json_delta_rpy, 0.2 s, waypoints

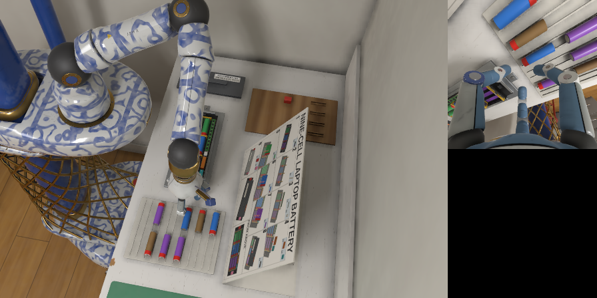R 389 -192 58, -3 1 -100, -88 -47 2, 45, tips 0 -30 147, 26 15 146, -26 15 146. Base. Camera 566 -728 1213, -8 53 -85, 99 17 2

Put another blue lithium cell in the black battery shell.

{"arm": {"position": {"x": 0.7, "y": -27.0, "z": -7.2}, "rotation": {"roll": -0.4, "pitch": -0.6, "yaw": -20.5}, "grip": 0.32, "thumb": {"thumb_x": 0.0, "thumb_y": -0.3, "thumb_z": 0.4}, "index": {"index_x": 0.7, "index_y": 0.4, "index_z": 0.1}, "middle": {"middle_x": -0.1, "middle_y": 0.0, "middle_z": -0.1}}, "base": {"forward": 0.1, "left": 0.0, "turn_left": 0.0}}
